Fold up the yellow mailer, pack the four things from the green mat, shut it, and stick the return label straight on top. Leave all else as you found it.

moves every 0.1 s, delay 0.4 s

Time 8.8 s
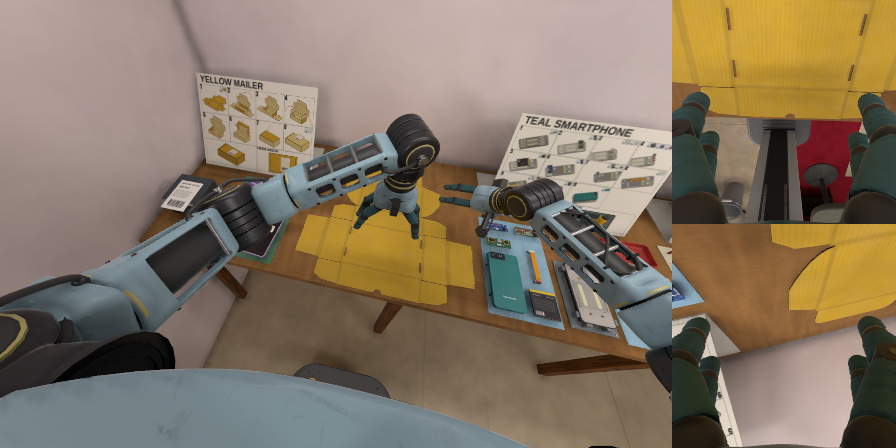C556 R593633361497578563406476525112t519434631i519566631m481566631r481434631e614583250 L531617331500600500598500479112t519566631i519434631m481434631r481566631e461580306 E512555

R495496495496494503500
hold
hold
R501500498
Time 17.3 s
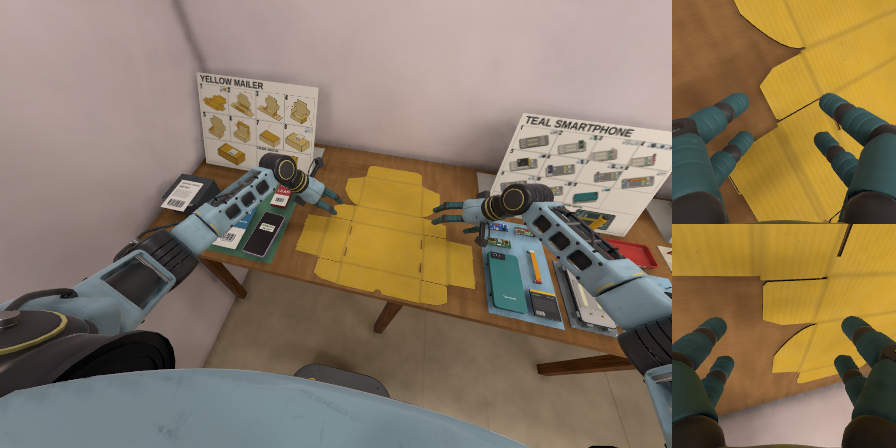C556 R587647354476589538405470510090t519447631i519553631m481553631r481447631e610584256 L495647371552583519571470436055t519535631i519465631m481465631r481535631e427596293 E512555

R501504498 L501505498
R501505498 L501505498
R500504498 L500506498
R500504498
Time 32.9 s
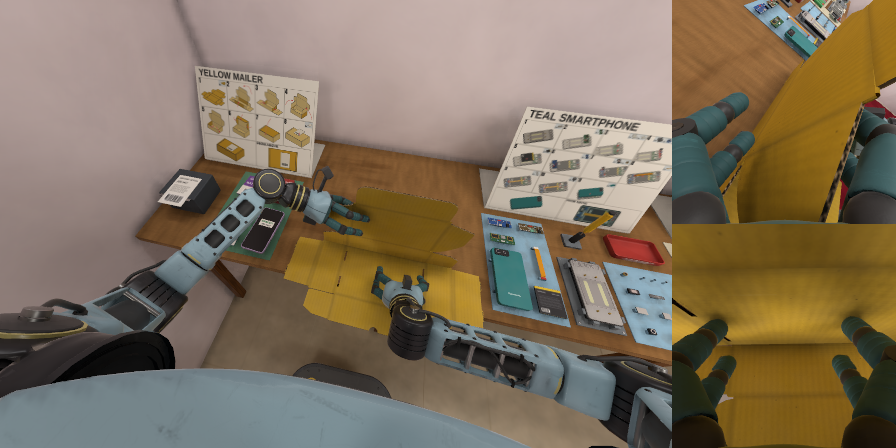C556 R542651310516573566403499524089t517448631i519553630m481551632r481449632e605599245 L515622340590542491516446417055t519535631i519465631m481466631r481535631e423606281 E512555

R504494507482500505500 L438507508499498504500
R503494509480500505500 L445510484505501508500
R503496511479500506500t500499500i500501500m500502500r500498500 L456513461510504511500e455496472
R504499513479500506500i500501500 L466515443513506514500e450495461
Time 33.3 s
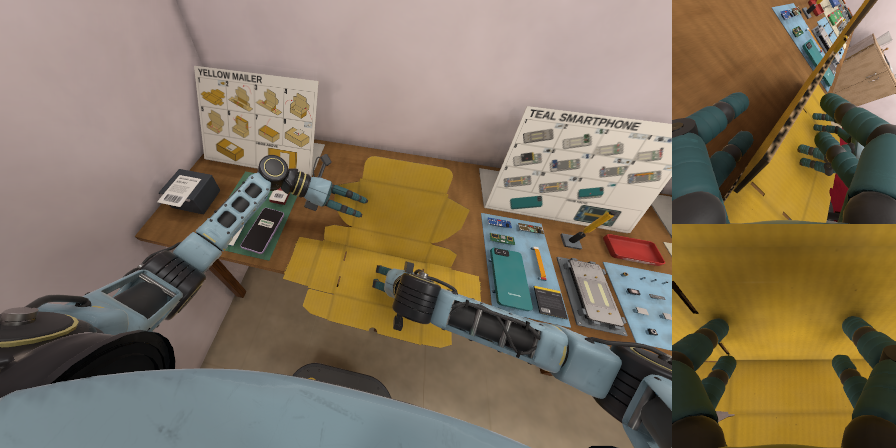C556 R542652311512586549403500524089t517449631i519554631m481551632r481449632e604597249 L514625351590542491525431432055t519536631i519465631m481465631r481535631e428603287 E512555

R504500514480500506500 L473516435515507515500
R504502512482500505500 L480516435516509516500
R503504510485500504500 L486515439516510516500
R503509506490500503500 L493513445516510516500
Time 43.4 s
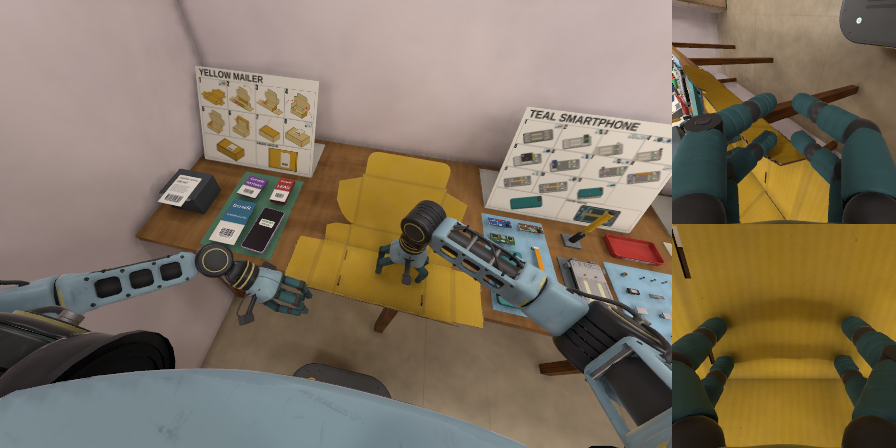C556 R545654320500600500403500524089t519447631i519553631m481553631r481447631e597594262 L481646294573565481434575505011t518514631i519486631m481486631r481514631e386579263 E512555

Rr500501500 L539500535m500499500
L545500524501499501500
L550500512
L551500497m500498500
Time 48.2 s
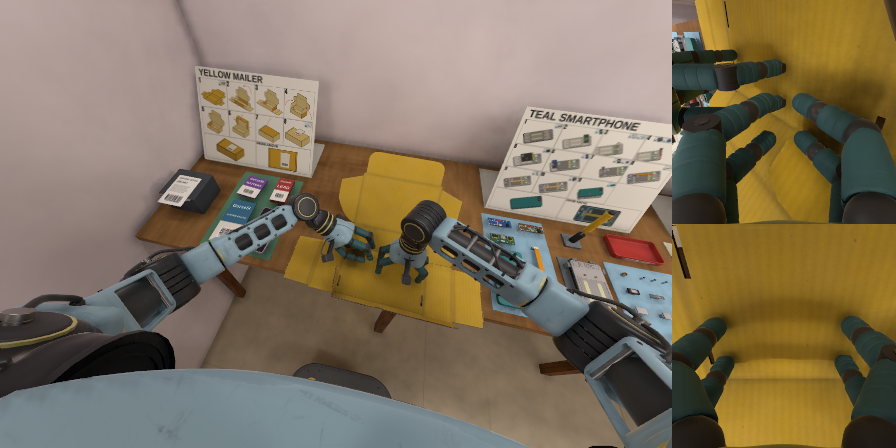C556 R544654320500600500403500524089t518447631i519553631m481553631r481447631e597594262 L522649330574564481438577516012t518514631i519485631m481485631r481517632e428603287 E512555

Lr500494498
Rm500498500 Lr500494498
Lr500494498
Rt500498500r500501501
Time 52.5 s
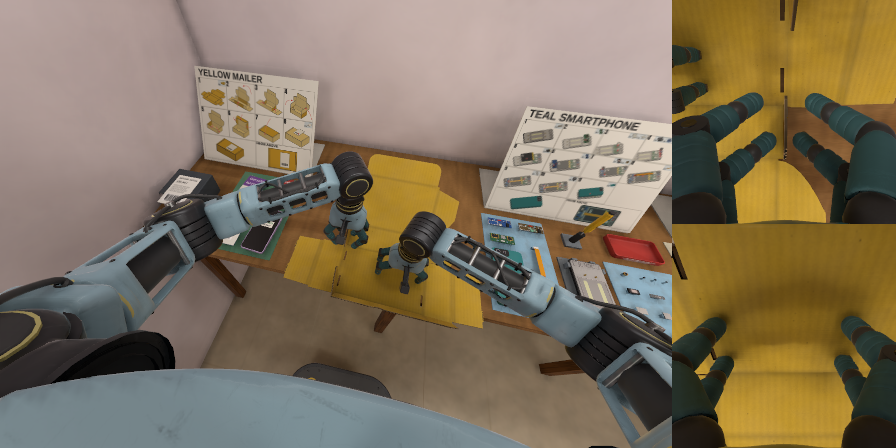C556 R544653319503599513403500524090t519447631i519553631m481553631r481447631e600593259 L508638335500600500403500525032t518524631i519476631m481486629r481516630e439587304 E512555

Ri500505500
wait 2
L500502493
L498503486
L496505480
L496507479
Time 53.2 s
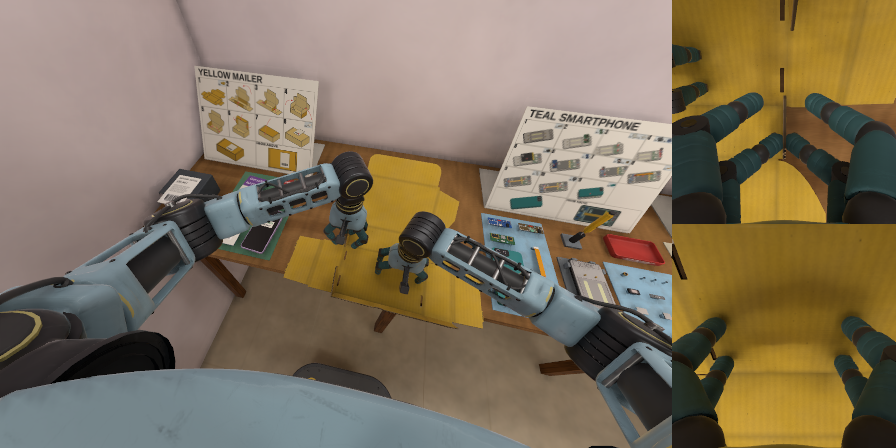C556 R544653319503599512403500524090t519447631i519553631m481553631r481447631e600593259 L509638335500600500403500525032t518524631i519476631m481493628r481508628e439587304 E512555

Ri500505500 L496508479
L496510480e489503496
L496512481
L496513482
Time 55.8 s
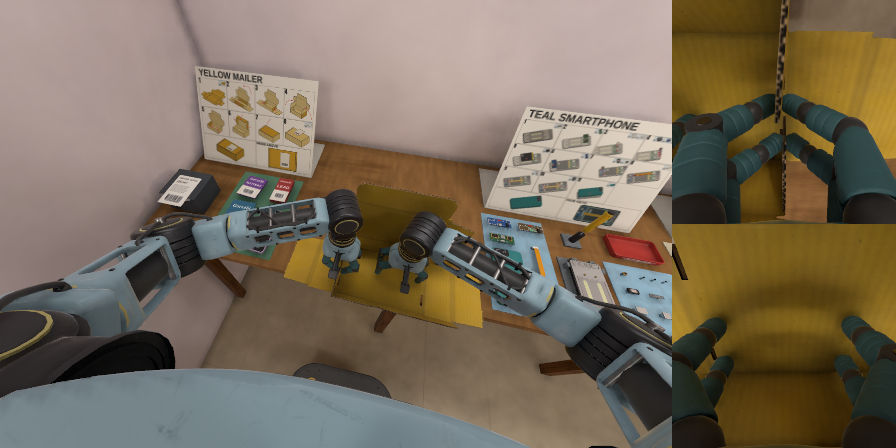C556 R544653319503599513403500524090t518447631i519553632m481553631r481447631e600593260 L505647321500600501403500525000t518504630i519490629m481493628r481508628e432592300 E512555

Ri500505499 L509517505501500505500t501486490
L509516503501500507500t501484489
Rt500498499 L508516502502500507500t501483488i500512495m500508496
L506516501
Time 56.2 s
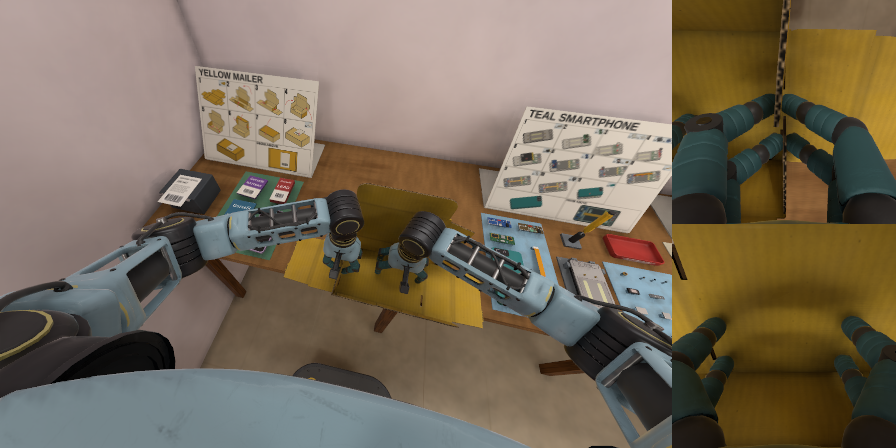C556 R544653319503599513403500524090t519447632i519553631m481553631r481447631e600593260 L506648321500600500403500525000t518504629i519489629m481494627r481508628e433592300 E512555

R502510497 L505515501
R502501497 L503513499505500500500t500500502
R502491498t501498500 L503512499509500498500t499500502
R502481499 L502512498513500497500t499498502
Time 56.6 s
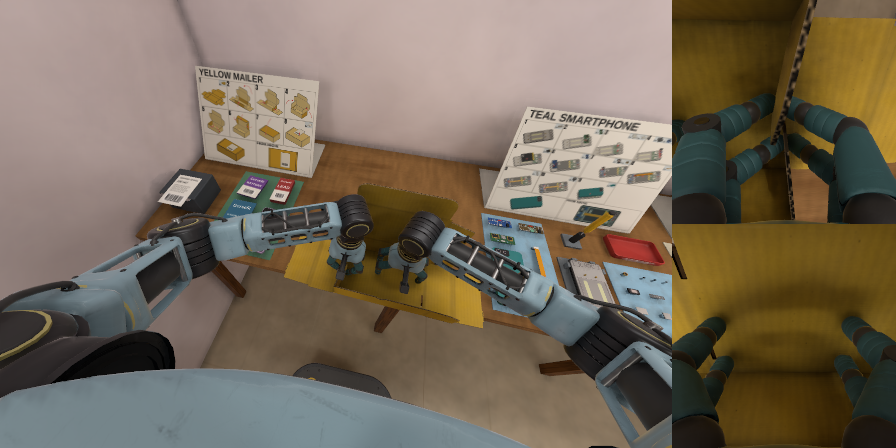C556 R544653319504599512403501524091t519447632i519553631m481553631r481447631e600593260 L507653322494600501403494525000t519501626i519487630m481495627r481509628e439593300 E512555

R502475500t500501500i500498501 L500512498514500497500t499494500i500507498
R501481500t500502500i500496501 L499513498511500498500t499495500
hold
hold
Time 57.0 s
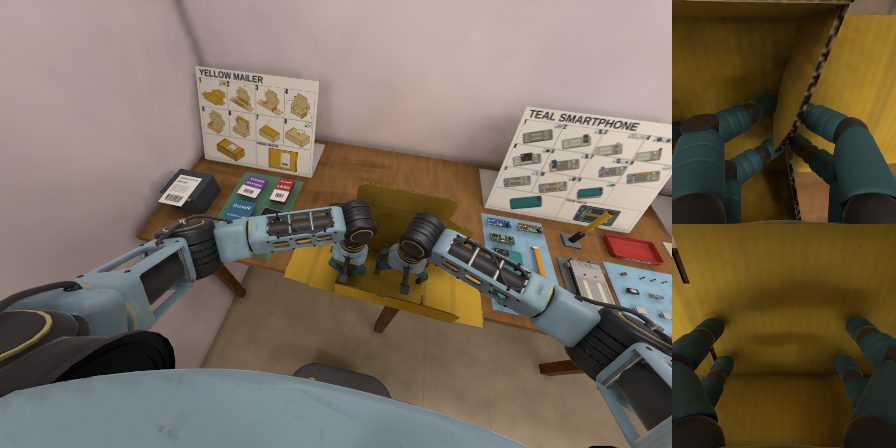C556 R544654319504599513403501524095t518445631i519556630m481553631r481447631e600593260 L508654323493600504403492525000t519503628i519488628m481496626r481510628e440594300 E512555

hold
hold
hold
hold
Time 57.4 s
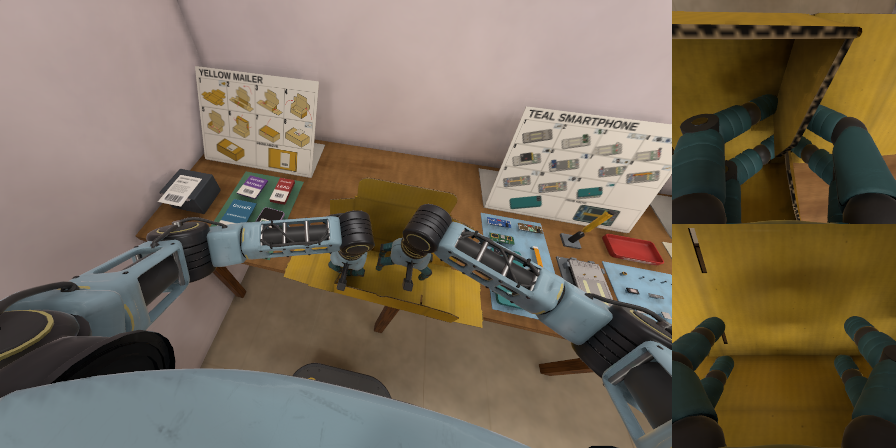C556 R544647319504599514403500524093t519446631i519555631m481553631r481447631e602592261 L508653322496599516403492524000t519503629i519489628m481495627r481510629e437594300 E512555

R501501501
R501502502
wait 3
R504489496498500504500t500505500i500495500m500496500r500504500
R506476491496500509500t500512500i500488500m500489500r500511500
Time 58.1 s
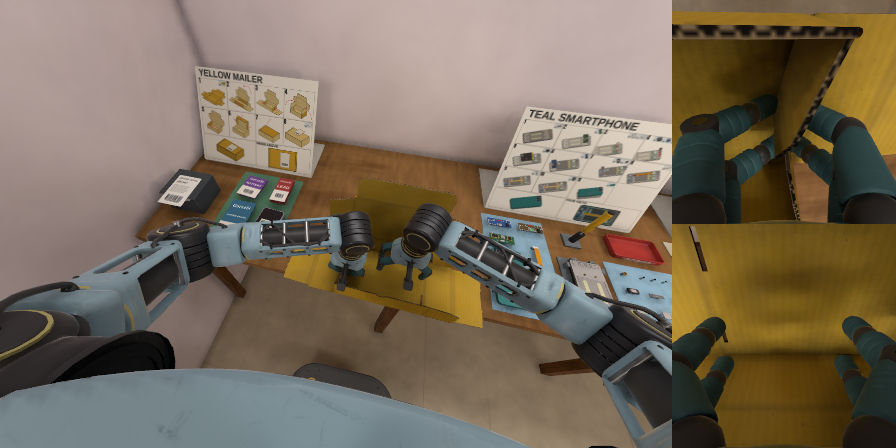C556 R544646319504599514403500524091t519446631i519554631m481553631r481447631e601592261 L508653322495599516403492524000t519503629i519489628m481495627r481510629e437594299 E512555

R511461484495500515500t500512500i500488500r500512500
R515456477494500519500t500512500i500488500m500489500r500511500
R520463467496499523500t500512500i500488500m500489500r500511500
R524475459499499525500t500512500i500488500m500489500r500512500
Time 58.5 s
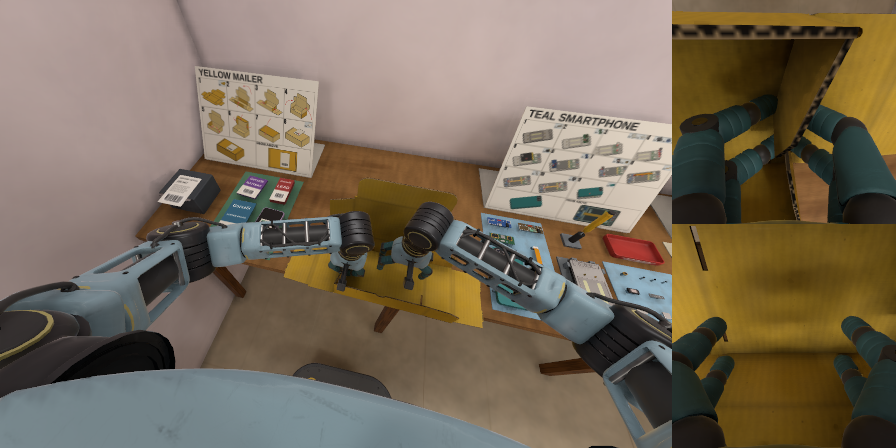C556 R544645319502599513403499524087t519449631i519552631m481552631r481448631e602591260 L508653322495599516403492524000t519503629i519489628m481495627r481510629e437594299 E512555

R528488453502499525500t500512500i500488500m500489500r500512500
R530496450504499525500t500512500i500488500m500488500r500512500
R530501448505499525500t500512500i500488500m500488500r500512500
R530503447505499525500t500512500i500488500m500487500r500513500
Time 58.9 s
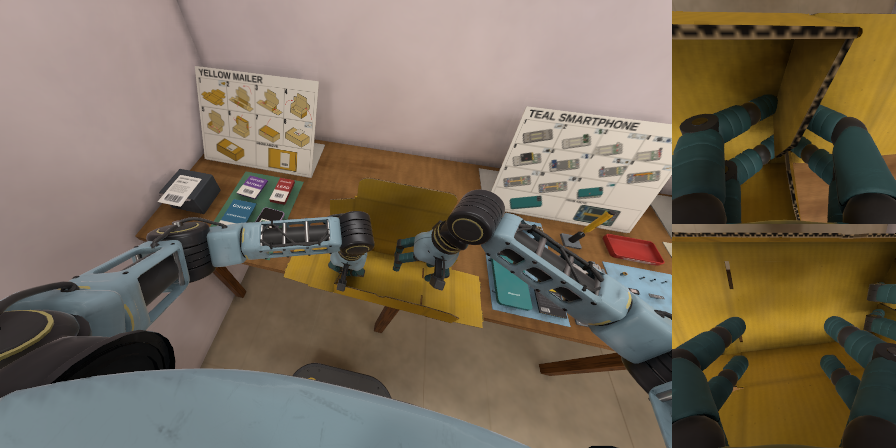C556 R548631311481598508405479524057t519465631i519538631m481539632r481461631e611587253 L508653322495599516403492524000t519503629i519489628m481495627r481510629e437594299 E512555

R530505448505500526500t500505500i500488500m500487500r500513500
R530510451505500525500t500505500i500494500m500494500r500506500
R528523461506502521500i500495500m500494500r500505500
R524537472505502517500t500506498i500494497m500493497r500507497
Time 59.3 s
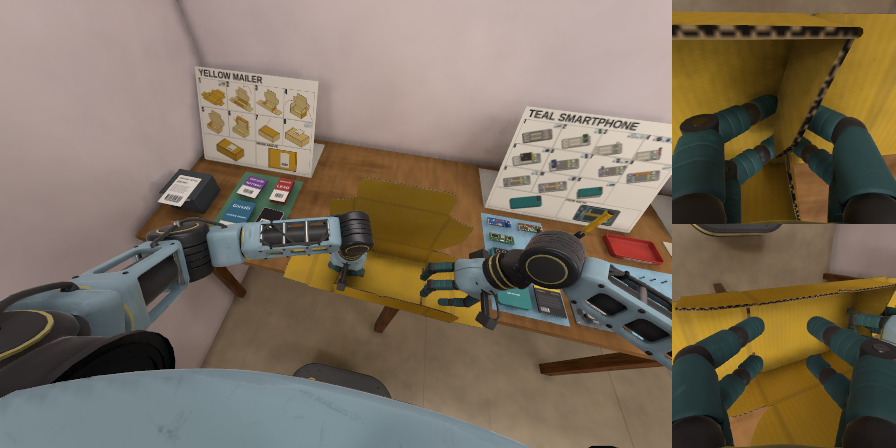C556 R556629295454588512415453521029t519479631i519524631m481526632r481475631e625575228 L508653322495599516403491524000t519503629i519489628m481495627r481510629e436594300 E512555

R518548484504502512500t500501499i500499499m500498499r500502499
R512551495502500508500t499500500i500499500m500499500r500501500
R508540513501500505500t500498501i500501501
R506526531r500499501
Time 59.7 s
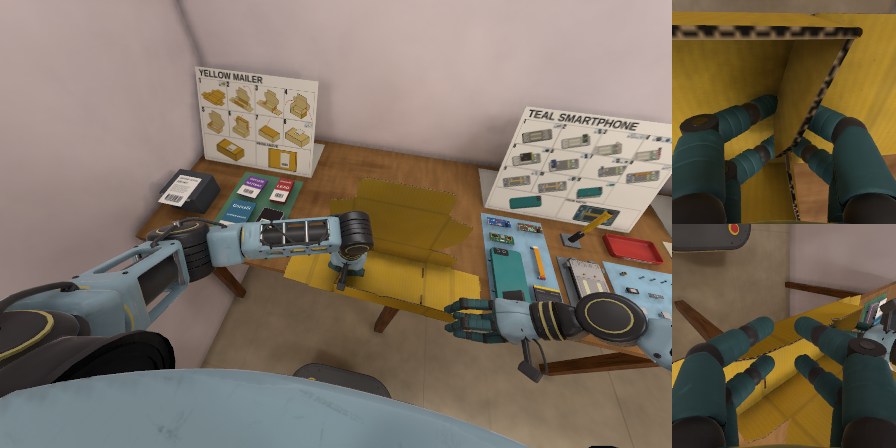C556 R563632281434574516429432518015t519485631i519516631m481517632r481484631e629550214 L508654322495599516403492524000t519503629i519489628m481495627r481510629e436594300 E512555

R500513545
R493506550e490543525
R483502548e489538529
R473501543e488533531
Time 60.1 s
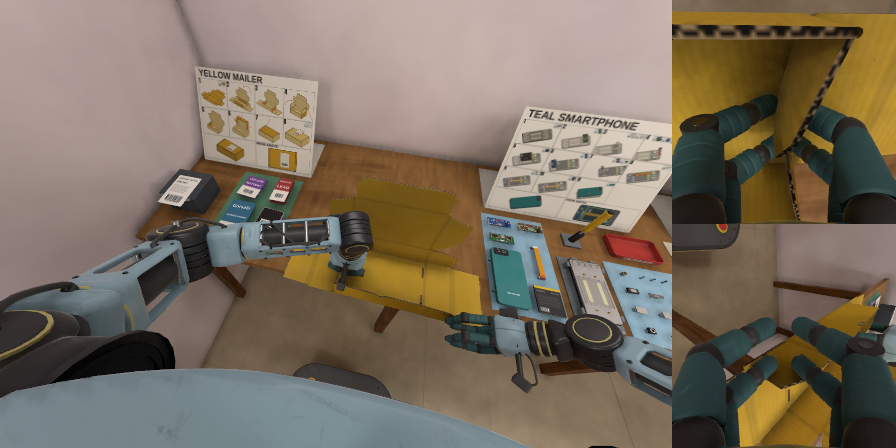C556 R567647280426564519438423516012t518486631i519514631m481514631r481486631e629560214 L508653322495599516403491524000t519503629i519489628m481495627r481510629e436594300 E512555

R462500534
R456501524
R455501513i500504502
R461501505i500505502
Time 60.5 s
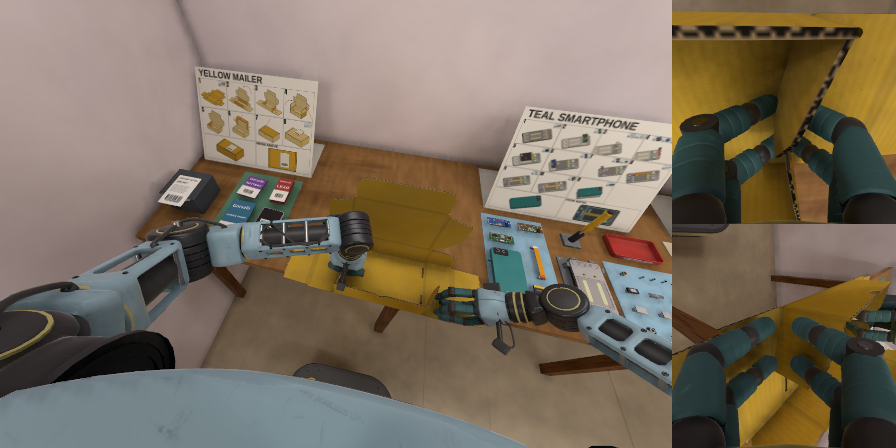C556 R565649293425564519438423516012t519486631i519514631m481513631r481486631e626573220 L508653322495599516403491524000t519503629i519489628m481495627r481510629e436594300 E512555

R475500501
R489500499i500504501
R510500499
R527500498
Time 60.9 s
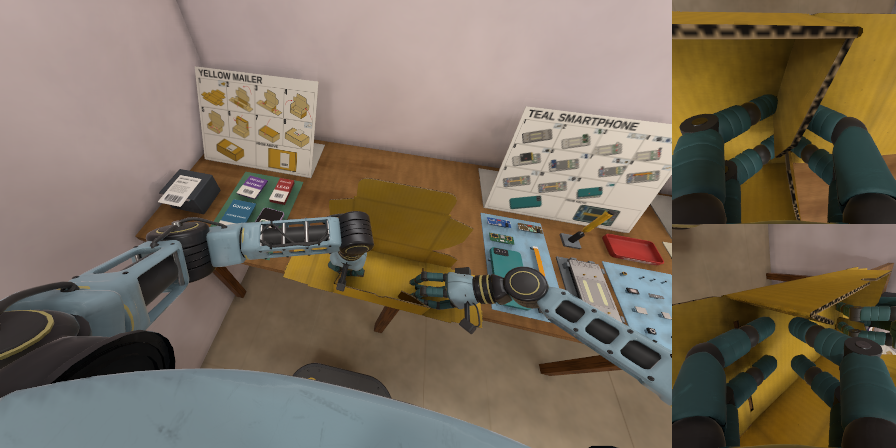C556 R552649302426564519438423517010t519486631i519511630m481514631r481486631e622582228 L508654322495599516403491524000t519503629i519489628m481495627r481510629e436594299 E512555

R544499497
R555499496
R564498497i500499500
R569498500i500498500
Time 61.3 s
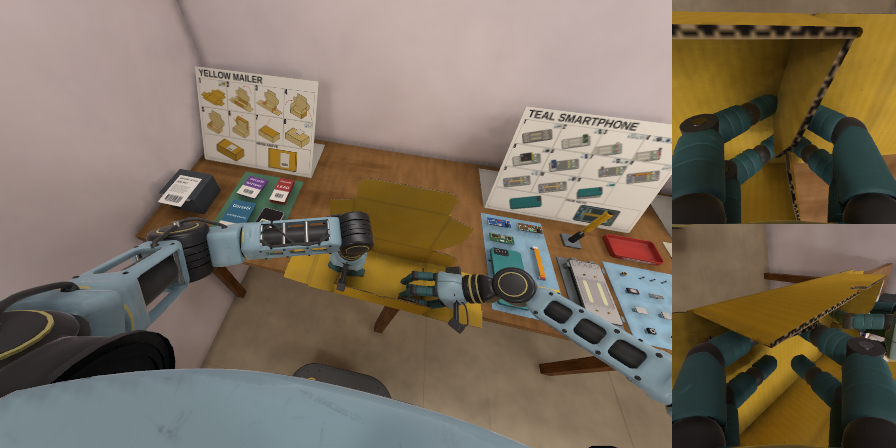C556 R546649303426564519438423516013t519486631i519515631m481514631r481486631e621583229 L508654322495599516403492524000t519503629i519488628m481495627r481510629e436594299 E512555

R569499510
R564500522e497505517
R552502540
R538503554
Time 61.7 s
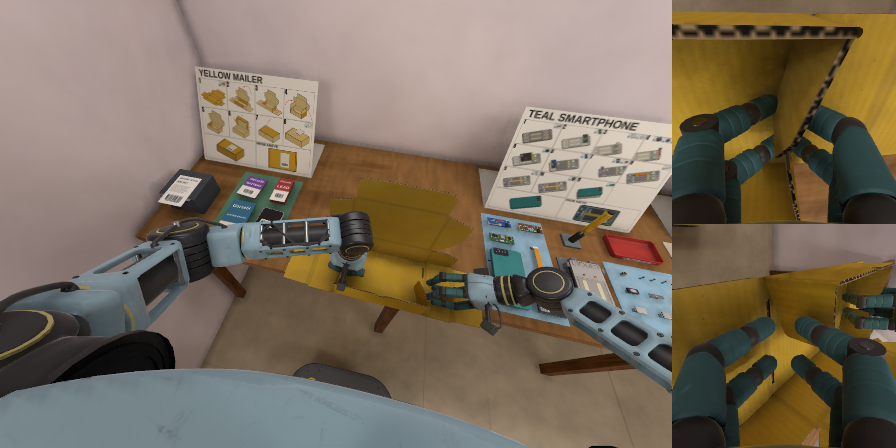C556 R565648302426564519438423517014t519486631i519516632m481514631r481486631e624579225 L508654322495599516403492524000t519503629i519489628m481495627r481510629e436594300 E512555

R525504564
R514504566
R494504554
R476504537
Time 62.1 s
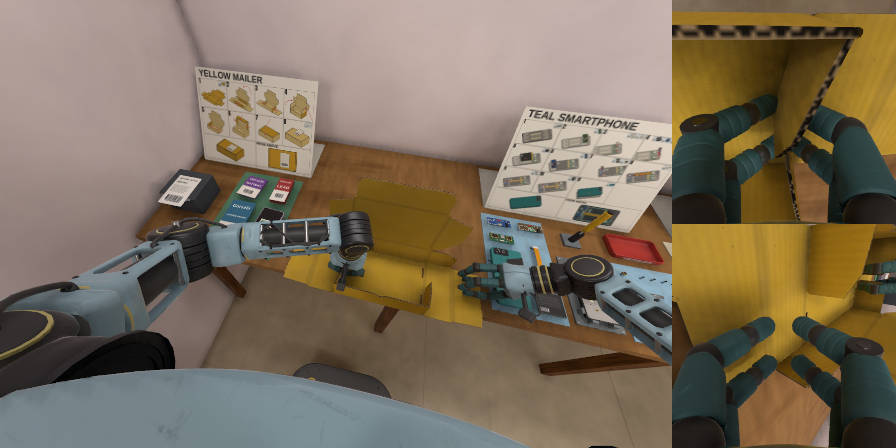C556 R583648308425564519438423516013t519486631i519514632m481514631r481486631e624578228 L508654322495599516403491524000t519503629i519489628m481495627r481510629e436594300 E512555

R467504507e495503505
R467503482e509499481
R468502465
R465502461
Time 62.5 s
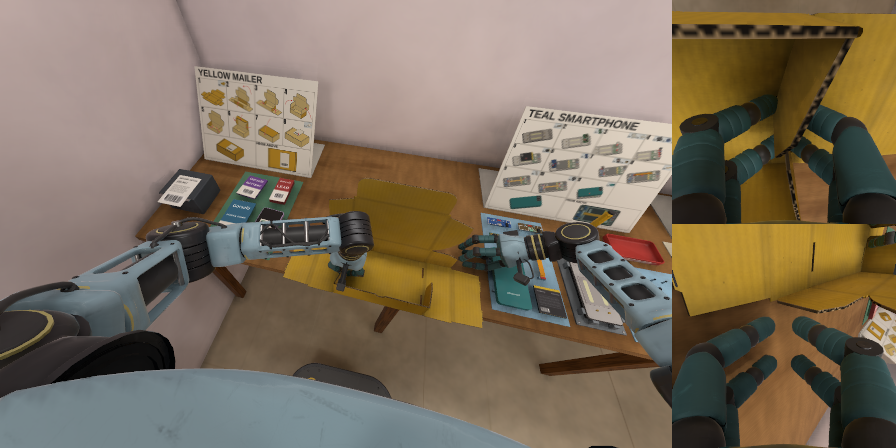C556 R588649329425563519439423516013t519486631i519514632m481514631r481486631e615586246 L508654322495599516403491524000t519503629i519489628m481495627r481510629e436594299 E512555

R459501466
R453501475
R450501489i500501500
R450501500
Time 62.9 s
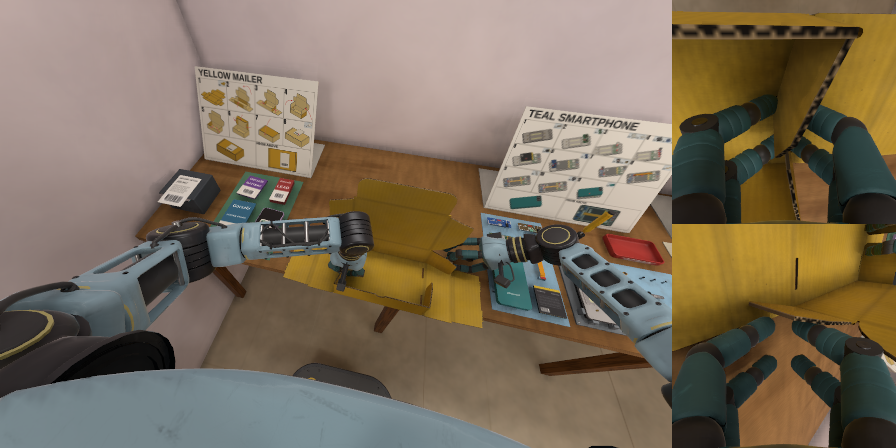C556 R577649324426565520438424517012t519486631i519514631m481514631r481486631e616586243 L508654322495599516403491524000t519503629i519489628m481495627r481510629e436594299 E512555

R454501510
R463501514m500506502e486511523
R477501512m500505501
Rm500504501
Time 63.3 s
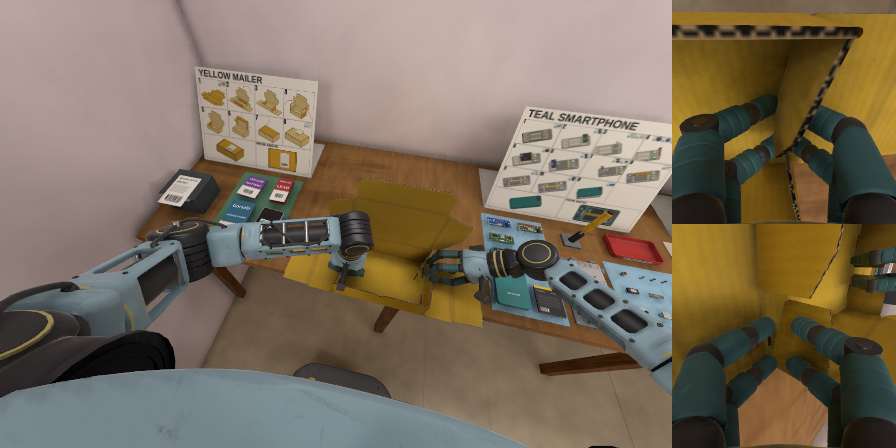C556 R562649317426565520438424517012t519486631i519514631m481509629r481486631e619585236 L508654322495599516403491524000t519503629i519489628m481495627r481510629e436594300 E512555

Rm500503501
hold
hold
R513501496t500488500i500512500m500514500r500488500
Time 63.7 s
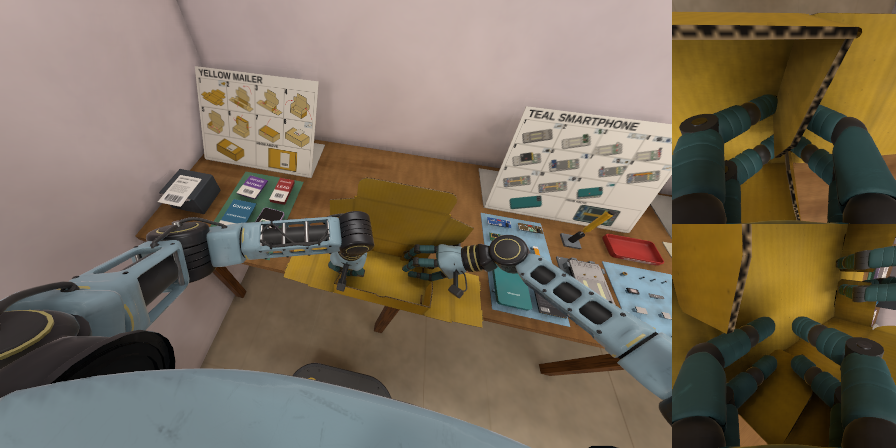C556 R551649320426564519438423517012t519486631i519514631m481514631r481486631e616588240 L508654322495599516403492524000t519503629i519488628m481495627r481510629e436594299 E512555

R526500492t500484500i500517500m500521499r500483500
R542498487i500515500m500522498r500485500
R551497484m500517498
R556494479m500510498
R555492472m500504499
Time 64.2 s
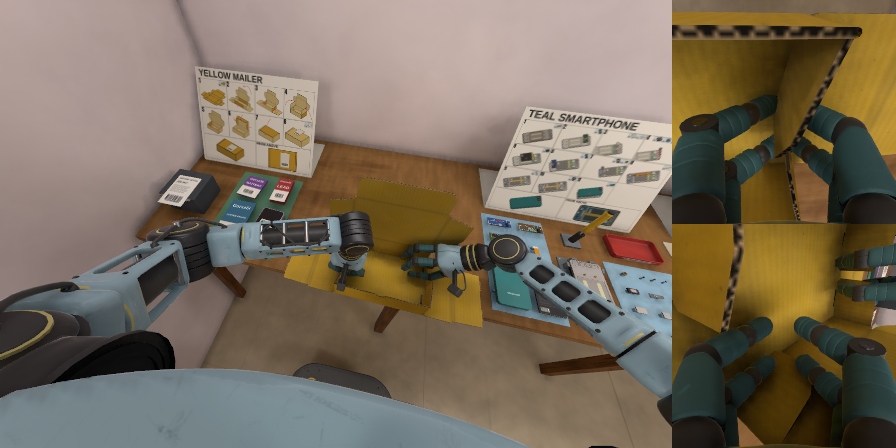C556 R551649321426564519438423516016t519484631i519516631m481518632r481484631e616588241 L508654322495599516403492524000t519503629i519488628m481495627r481510629e436594299 E512555

R546490460m500499500
R535489448500499500500m500492501e519463465
R522492438500499499500m500490501
R513494433499499498500
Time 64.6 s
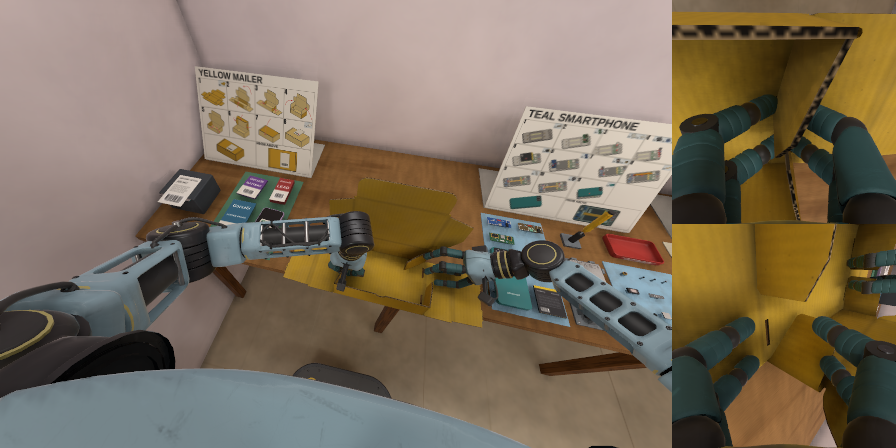C556 R568647315426564520438423517044t519470631i519530631m481541630r481470631e620584234 L508654322495599516403492524000t519503629i519488628m481495627r481510629e436594299 E512555

R505498431498499496500
R500503432498499495500
R497513440498499496500
R498524452498500497500
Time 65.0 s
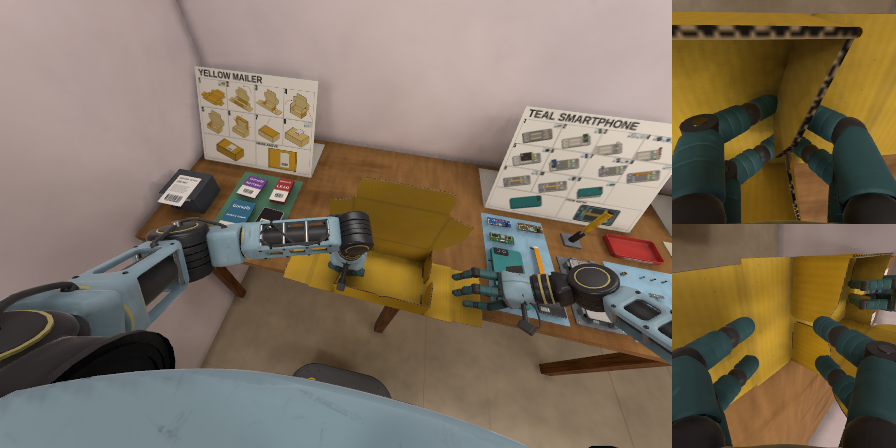C556 R579644298427565520437424516045t519470631i519531631m481534631r481470631e626572222 L508653322495599516403491524000t519503629i519488628m481495627r481510629e436594300 E512555

R500534471
R503538489499499499500
R505532507
R508523519
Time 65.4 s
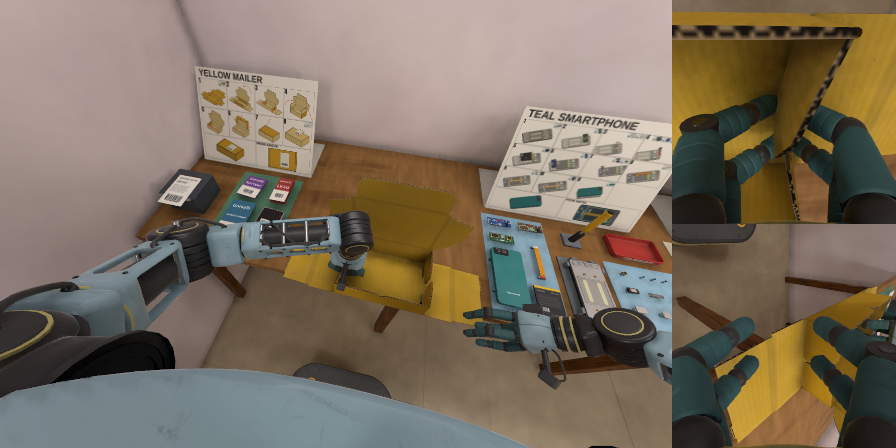C556 R579645278430569519433428517045t519470631i519531631m481531631r481470631e629554214 L508653322495599516403492524000t519503629i519488628m481495627r481510629e436594300 E512555

R509513528
R509504530
R505490523
R501477515
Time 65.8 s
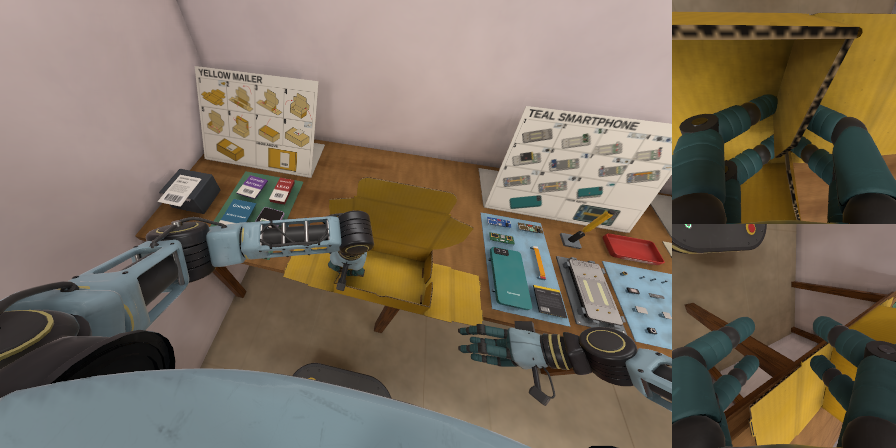C556 R579656274431570518432429517045t519470631i519531631m481531631r481469631e629559214 L508653322495599516403491524000t519503629i519488628m481495627r481510629e436594300 E512555

R493468511
R485464513
R481465519
R480467525
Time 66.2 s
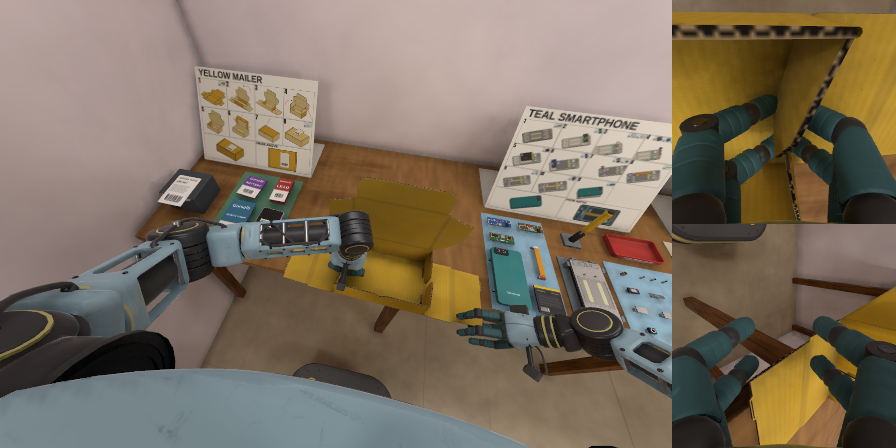C556 R581656283431570517432429517045t519470631i519531631m481531631r481470631e627567216 L508653322495599516403491524000t519503629i519488628m481495627r481510629e436594300 E512555

R482469529
R483470532
R482471534r500503499
R479474534
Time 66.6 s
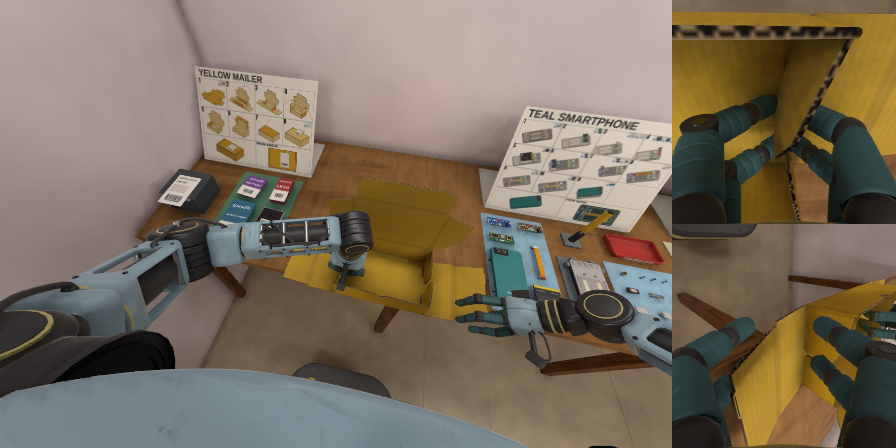C556 R577644288432571518431429518045t519470631i519531631m481531631r481468631e628562216 L508653322495599516403491524000t519503629i519488628m481495627r481510629e436594300 E512555

R476478534e494523527
R472482533
R467487529
R462493523
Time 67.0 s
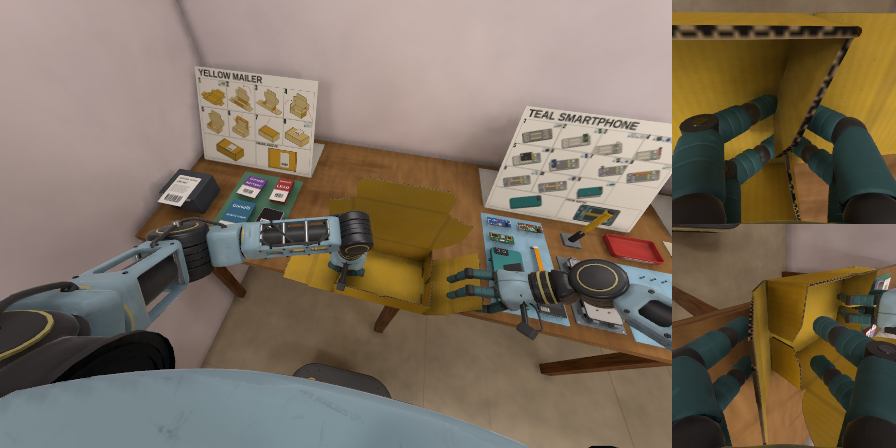C556 R571635297431571517431429517046t519469631i519531631m481531631r481468631e628565219 L508653322495599516403491524000t519503629i519488628m481495627r481510629e436594300 E512555

R462500518t499501500
R468505512t499502500
R487503505
R506499499t500502500i500498499m500499500
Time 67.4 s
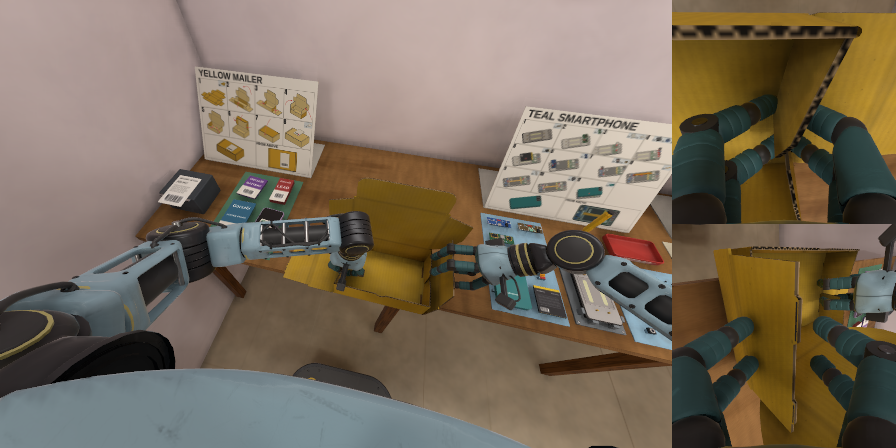C556 R562629307431571517431429517046t519469631i519531631m481531631r481469631e626572227 L508654322495599516403491524000t519503629i519488628m481495627r481510629e436594300 E512555

R528493493t500501500i500500499r500500501
R543489489
R552486487i500501500
R556485486
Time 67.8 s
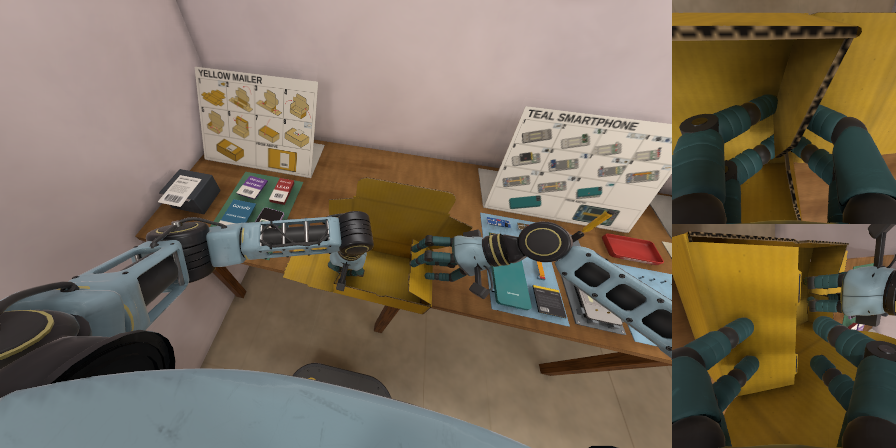C556 R552628312432571517431430517046t518469631i519531631m481531631r481470631e623578234 L507654322495599516403491524000t519503629i519489627m481495627r481510629e436594300 E512555

R558489486
R558495485
R556506486
R550516487
